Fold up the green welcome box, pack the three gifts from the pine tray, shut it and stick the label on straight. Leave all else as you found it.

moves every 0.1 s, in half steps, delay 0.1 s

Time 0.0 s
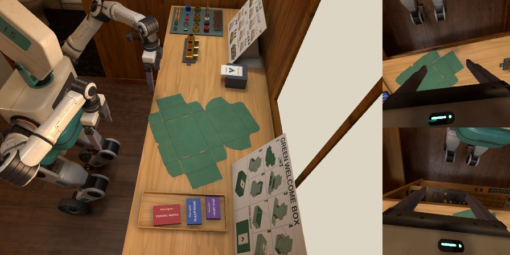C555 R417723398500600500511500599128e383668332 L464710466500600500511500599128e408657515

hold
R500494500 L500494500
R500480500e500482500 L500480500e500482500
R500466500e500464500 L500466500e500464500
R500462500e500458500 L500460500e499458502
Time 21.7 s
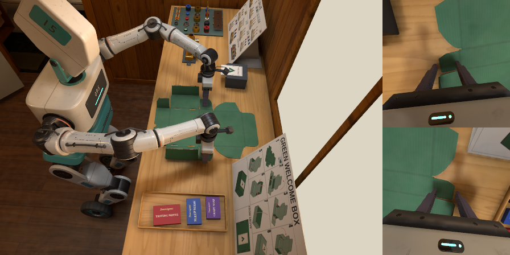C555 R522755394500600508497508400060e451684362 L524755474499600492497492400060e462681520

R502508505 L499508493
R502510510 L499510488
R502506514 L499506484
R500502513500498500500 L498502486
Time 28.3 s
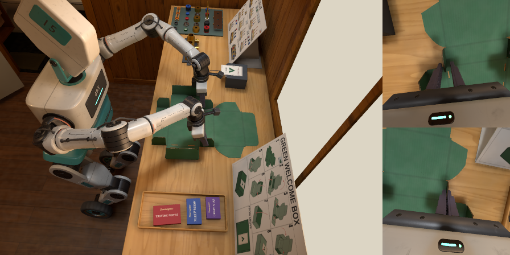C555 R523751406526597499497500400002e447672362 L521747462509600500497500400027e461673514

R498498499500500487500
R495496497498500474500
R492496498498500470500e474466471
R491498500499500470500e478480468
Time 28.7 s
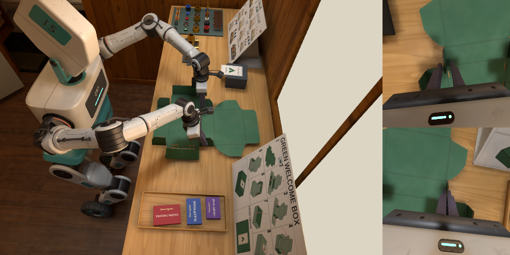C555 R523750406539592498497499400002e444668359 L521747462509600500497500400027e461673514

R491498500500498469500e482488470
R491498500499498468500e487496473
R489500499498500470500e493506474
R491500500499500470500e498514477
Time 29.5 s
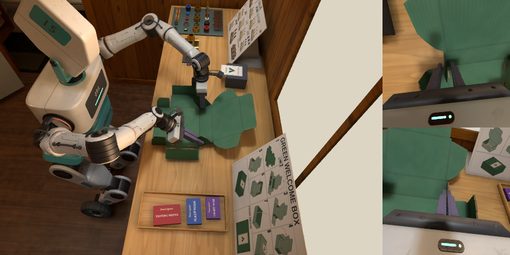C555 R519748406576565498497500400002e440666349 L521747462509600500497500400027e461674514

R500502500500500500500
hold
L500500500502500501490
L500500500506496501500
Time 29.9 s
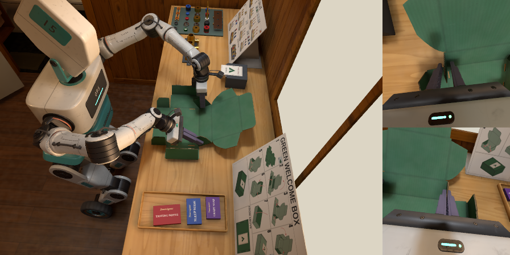C555 R518748406576564498497500400002e440666348 L521747462509600500497500400027e461674514

L501502498511492501500
L501500498509494500500
hold
hold
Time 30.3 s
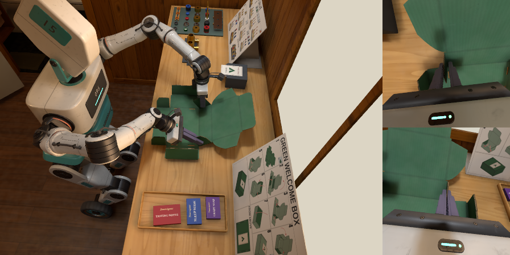C555 R518748406576565498497500400002e440666349 L521747462508599506501506400017e461673510

L500500500500500500484
hold
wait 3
L500504500
R502498501500500500528 L500506500
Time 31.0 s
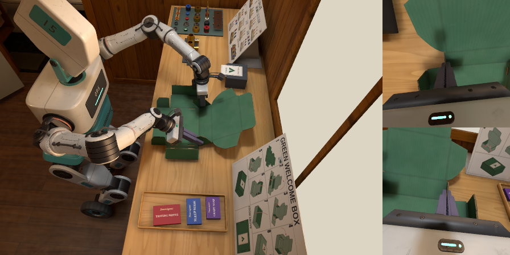C555 R518748406576565498497500400002e440666349 L521747462508599506501506400002e461673510

hold
hold
hold
hold
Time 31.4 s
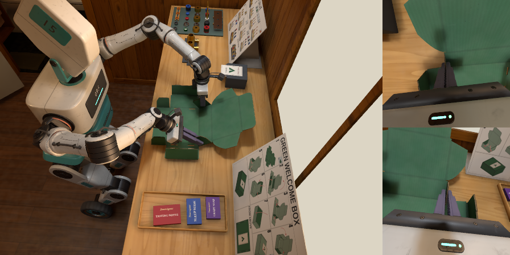C555 R518748406576565498497500400018e440666349 L521748462508600506501506400002e462673509

hold
R496496500
R473478500
R447456502500500500504
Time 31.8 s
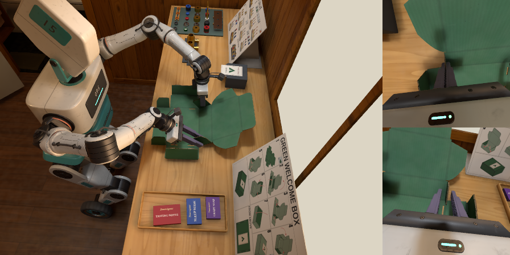C555 R517747406576565498497500400030e439666348 L521748462508600506501506400002e462673509

R432452501500500504500e463458485 L500506500
R423460501500500509500e459456488
R411472502500502518500
R402484502500502527500
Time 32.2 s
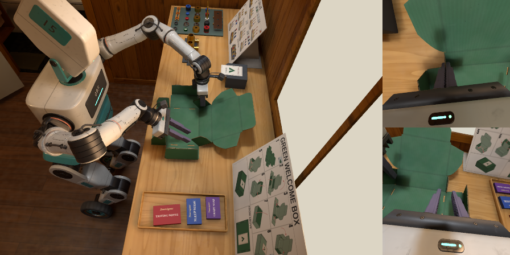C555 R502737407574568498498500400034e432658345 L521748462508600506501506400002e462673509

R398492501500500531500e464472483
R395496502500500531500e465476484
R411496502500500527500e472484488
R434498502501500521500
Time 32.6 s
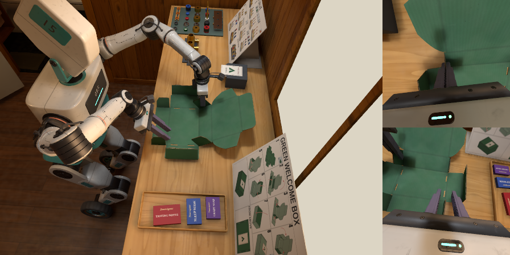C555 R479735407558581498497500400034e424652341 L521748462508600506501506400002e462673509

R465500502500500513500
hold
R500502500
hold
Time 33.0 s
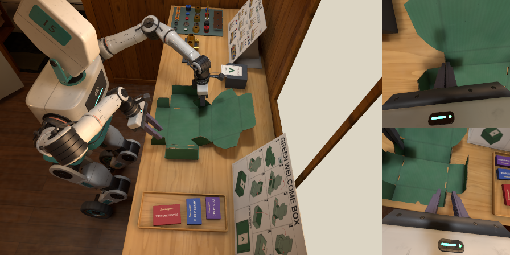C555 R473735407552586498498500400034e421651340 L521748462508600506501506400002e462673509

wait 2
R501500498
R503500499
R503500499
hold
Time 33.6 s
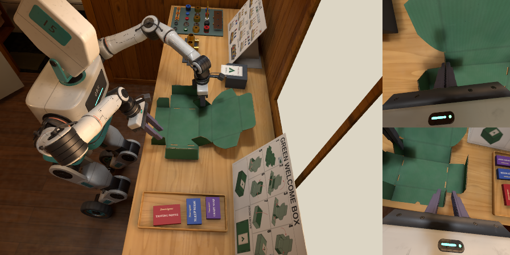C555 R473735407551586498497500400034e421651340 L521748462508600506501506400002e462673509

hold
R500512500501500498497
R500524500501500498493
R499536502
R499544502499500497488
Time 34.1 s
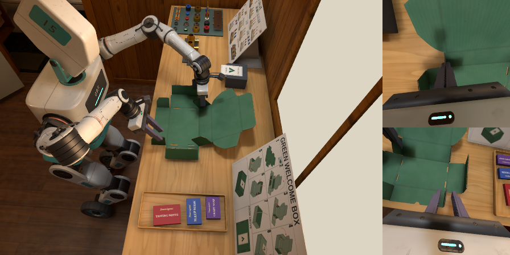C555 R473737407552585499497500400034e422652340 L521748462508600506501506400002e462673509

R500548500e521508515
R500544500502500496500
R499538502
R499528502
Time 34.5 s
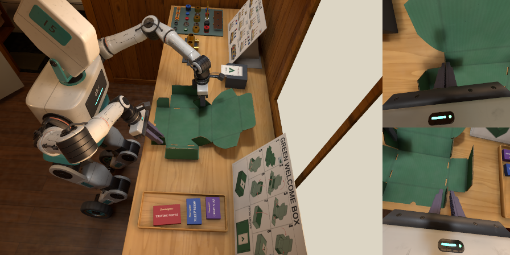C555 R473747407554584499497500400022e427654343 L521748462508600506501506400002e462673509

R499516502498500499500
R500504500498500499497
hold
hold
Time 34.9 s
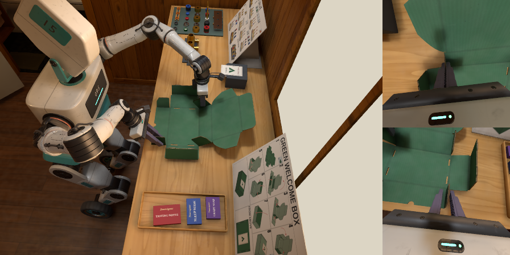C555 R473751408554584498497500400022e430656345 L521748462508600506501506400002e462673509

R500500500500500500478
hold
hold
R503500499501500503500
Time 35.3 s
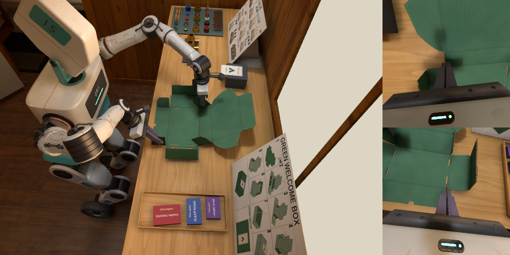C555 R473751407554584498497500400002e430656344 L521748462508600506501506400002e462673509

R505500498501500516500
R510498498501500530500
R510498498500502534500
R512498499501502537500
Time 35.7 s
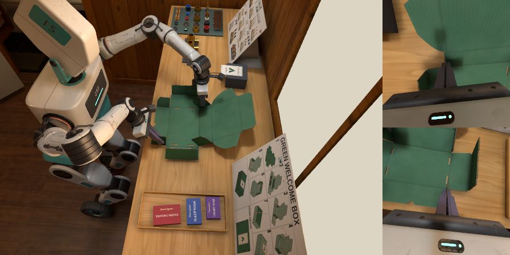C555 R474750407544590499498500400002e429657342 L521747462508600506501506400002e462673509

R512500499501502537500
R512500499501502537500
R511502501501502537500
R511502501501502537500
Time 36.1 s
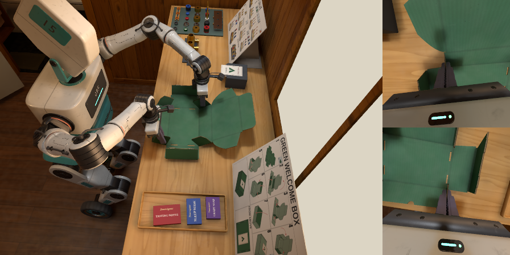C555 R476749407517599499498500400002e433662342 L521748462508600506501506400002e462673509

R511504501502502535500
R512504499500500534500
R512504499500500536500
R509506500500500536500
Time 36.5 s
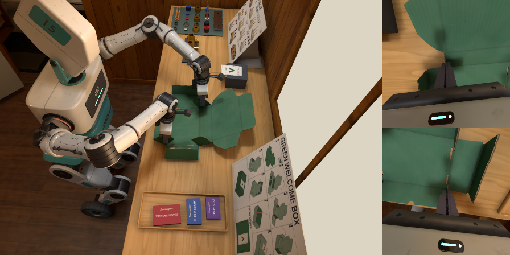C555 R478749407489599501497500400002e441669348 L521748462508600506501506400002e462673509

R509506500500502536500
R512508499500502536500
R512508499500500536500
R510508498501500532520
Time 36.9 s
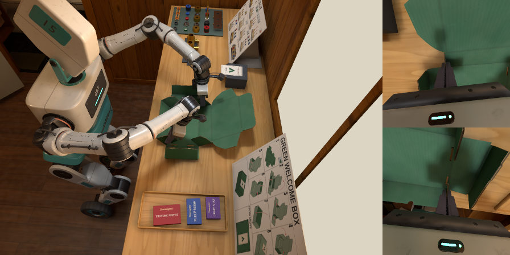C555 R480749407461592501497500400002e449678359 L521748462508600506501506400002e462673509

R506506501499502520500
hold
R500502500498500499500
R499494497
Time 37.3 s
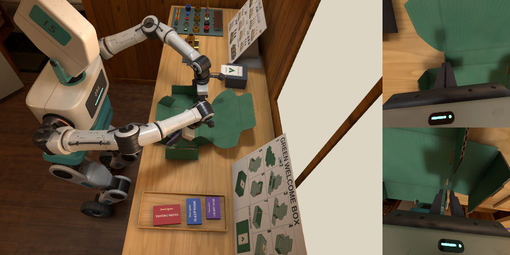C555 R481750407447584502497500400022e453686369 L521748462507600506501506400002e462673509

R496468498499500493500
R494440499500500487494
R488438501499500475500e469428455
R482452500499500468490e459424445
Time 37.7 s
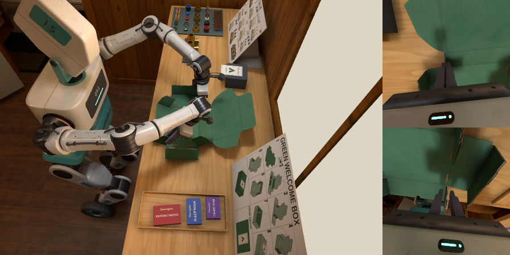C555 R480743407451587501497500400022e451680365 L521748462507600506501506400002e462673509

R478462500500500466500
R478466500500500466490
R475472501500500466500
R470478501500500466500
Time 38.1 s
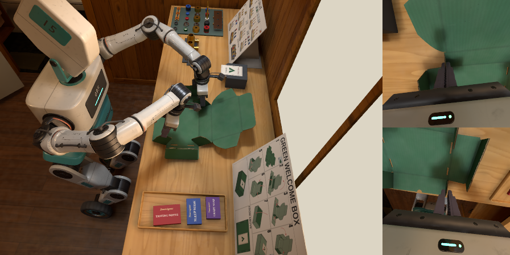C555 R476734407476597500497500400009e441665352 L521748462507600506501506400002e462673509

R466486500500500466500
R463494501500500466491
R461508502499500468500
R463522501499500470500
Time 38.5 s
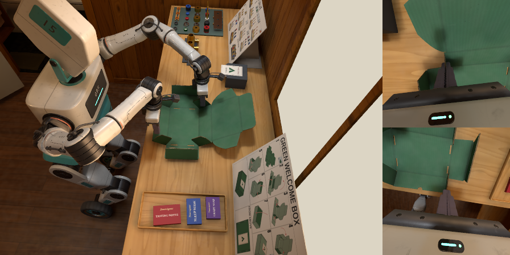C555 R470730407499600500497500400000e429656343 L521748462507600506501506400002e462673509

R475542501500500482500
R491552500e504504500
R497536501
R500512500
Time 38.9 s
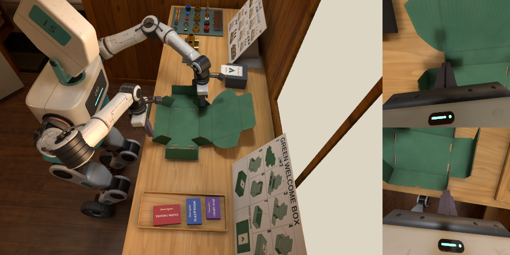C555 R463738407518598499497500400000e425654340 L521748462508600506501506400002e462673509

hold
R500500500
R503500499
R521498499
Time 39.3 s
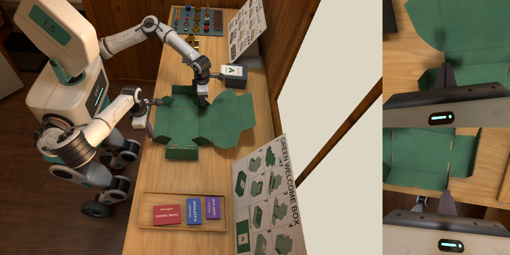C555 R463740407517599499497500400000e426655340 L521748462507600506501506400002e462673509

R541494499
R548492498
R551492497 L502506501500500496500
R551500497 L497504501500500482500
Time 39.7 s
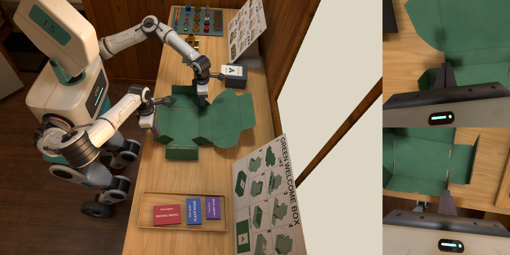C555 R471738407517599500497500400000e428656341 L521748462508600506501506400002e462673509

R551504497 L491502500500500469500
R550510499 L488502501500500464500e469458543
R553516498 L487502500500500464500
R551520497 L486504502500500466500
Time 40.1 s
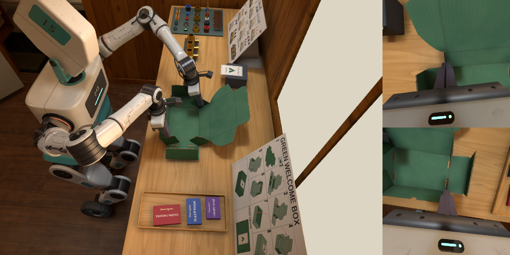C555 R482737407517599500497500400000e432658344 L519747462531595506503505400003e457667517

R547522497 L486504502501500467500
R528518499 L486506502501498467500e487488511
L486508502500498469500e498506513
L486510502500500469500e507518513
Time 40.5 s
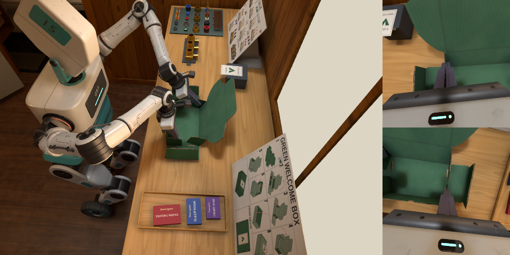C555 R490740407517599500497500400000e436661346 L516747462557582506506504400002e452661521

L486510502500500469500e514526507
L486512502500498469500
L487512500500498469500
L488514501500498469500
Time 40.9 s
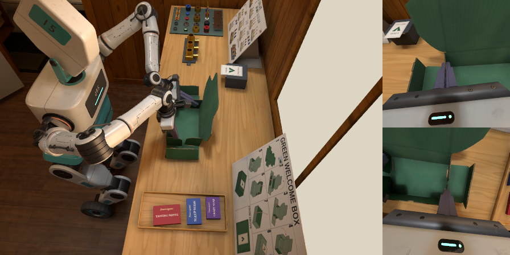C555 R490740407517599500497500400000e436661346 L513747462577563506507501400002e454665522

L488514501500498473500
L491512500500498487500
L496510500501500498500
L498510499500500500500
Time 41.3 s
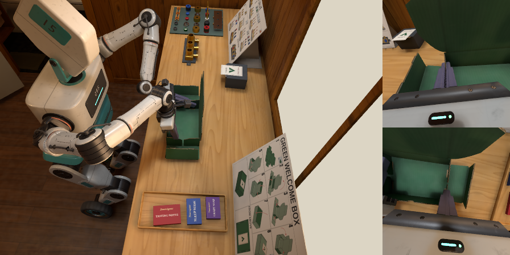C555 R490740407517599500497500400000e436661346 L511748462587549507508500400002e458669517

hold
R501502498500500500510
R503478495504500497508
R508450488510500494528
R515446479520500488500
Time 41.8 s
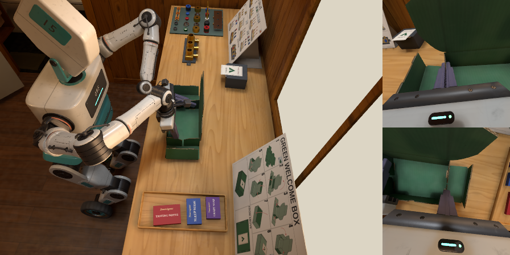C555 R490736406519598502497502400000e435661345 L511748462587549507508500400002e458669517

R523460469527502482540e453510426
R524470463532502482540e449524420
R524476463533502483540e451538421
R520488461533502488540e452550423
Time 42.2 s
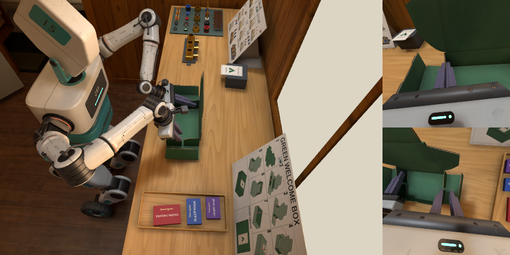C555 R494728400529594519497520402020e425663331 L511748462587549506508500400002e458669517

R517500459535500493540e458558433
R509520464537496503540
R503540472536496509539
R502560492529498506500
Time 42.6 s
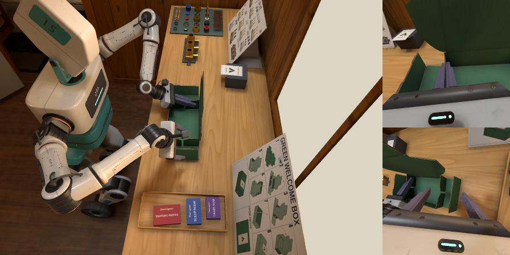C555 R497728392533584543499546411100e416676316 L511748462587549506507500400002e458669517

R501568512521498502500
R500560518515498501500
R500544518512500499500
R501520530
